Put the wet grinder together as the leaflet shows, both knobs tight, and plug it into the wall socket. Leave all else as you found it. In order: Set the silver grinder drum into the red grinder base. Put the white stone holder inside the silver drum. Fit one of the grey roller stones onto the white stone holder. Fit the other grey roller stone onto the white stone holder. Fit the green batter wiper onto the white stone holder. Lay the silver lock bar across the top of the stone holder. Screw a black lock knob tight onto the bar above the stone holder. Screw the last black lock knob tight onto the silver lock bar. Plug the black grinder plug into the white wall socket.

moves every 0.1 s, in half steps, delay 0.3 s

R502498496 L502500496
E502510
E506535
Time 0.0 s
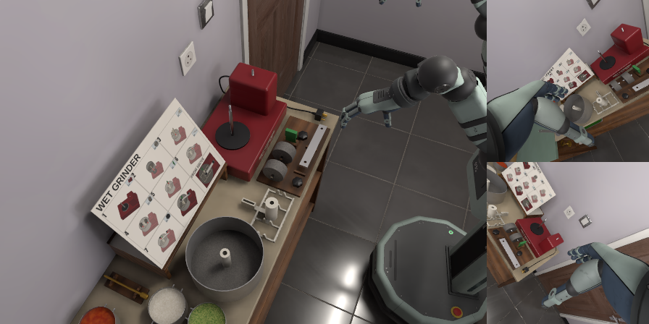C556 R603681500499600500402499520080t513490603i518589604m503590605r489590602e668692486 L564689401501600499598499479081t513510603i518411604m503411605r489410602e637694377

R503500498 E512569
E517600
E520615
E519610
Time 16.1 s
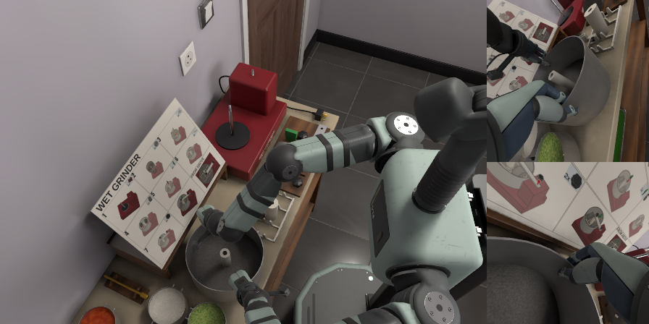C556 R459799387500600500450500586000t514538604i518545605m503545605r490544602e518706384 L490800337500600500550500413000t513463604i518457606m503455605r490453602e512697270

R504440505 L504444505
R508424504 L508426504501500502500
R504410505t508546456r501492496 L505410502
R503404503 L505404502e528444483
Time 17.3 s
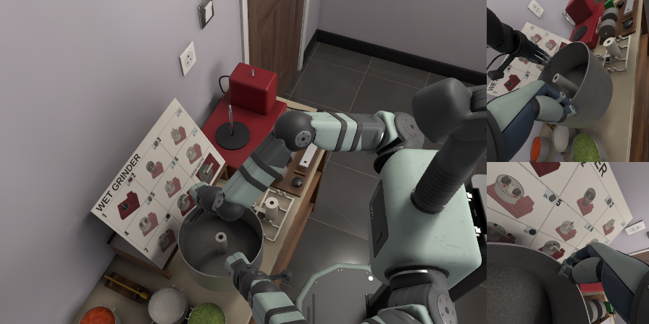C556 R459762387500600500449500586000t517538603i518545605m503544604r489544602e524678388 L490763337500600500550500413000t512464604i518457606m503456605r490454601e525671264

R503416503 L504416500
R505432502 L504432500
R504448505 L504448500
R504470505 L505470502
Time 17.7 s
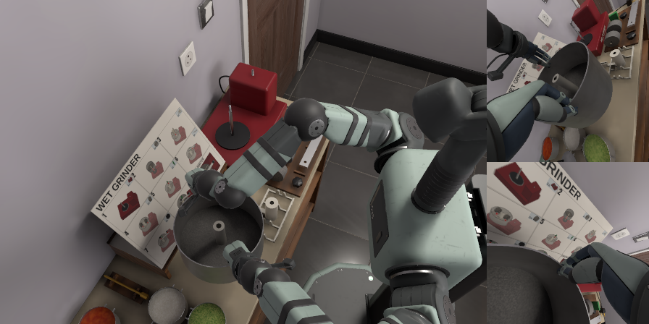C556 R459744386500600500449501586000t517538603i518544605m503544604r489544602e529669387 L490745337500600500550500413000t512463604i518457606m503455605r490454601e534661262

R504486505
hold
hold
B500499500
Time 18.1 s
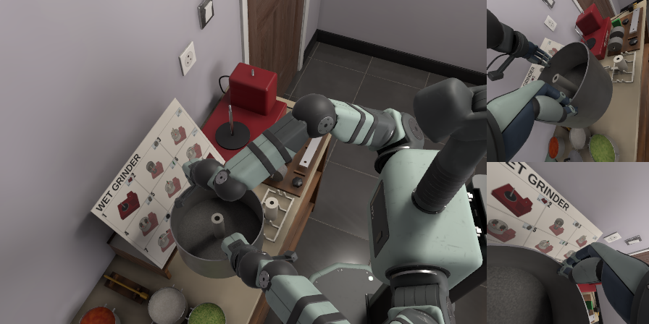C556 R459734386500600499449501586000t517538603i518544605m503544604r489544602e532665386 L490735337500600500550500413000t513463604i518457606m503455605r490454601e539658261

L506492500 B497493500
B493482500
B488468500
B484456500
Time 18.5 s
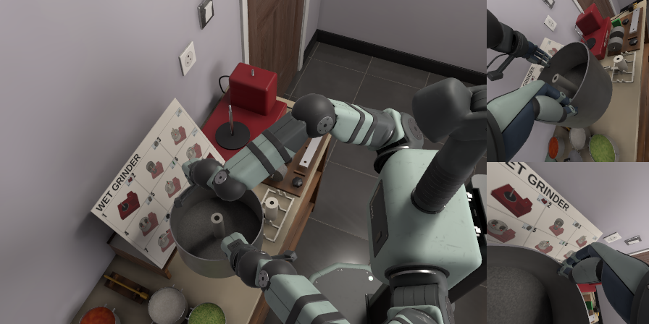C556 R459734386500600500449501586000t517538603i518544605m503544604r489544602e532665386 L490735337500600500550500413000t513463604i518457606m503456605r490454601e539658262

B481447500
B479442500
B478440501
R503494497502502499500 B479441501
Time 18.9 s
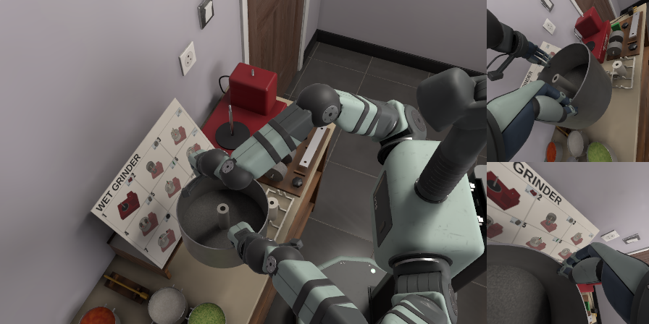C556 R463734396500600500449500586000t517538604i518544605m503544604r489544602e537665398 L495735347500600500550500413000t512464604i518457606m503456605r490454601e545657273

B481446501
B483455500
B487465500
B492477500
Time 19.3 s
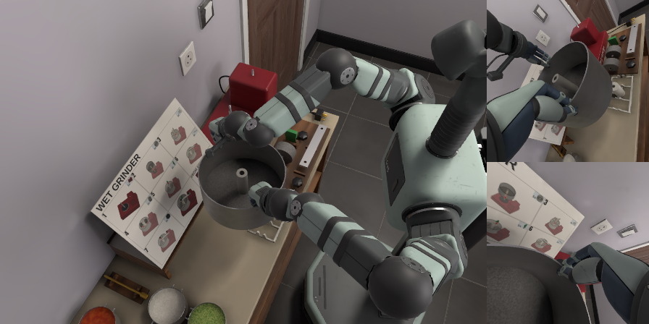C556 R476734422500600499449501586000t517538604i518544605m503544604r489544602e548665421 L507735373500600499550500413000t513463604i518457606m503455605r490454601e556658297

hold
hold
hold
hold
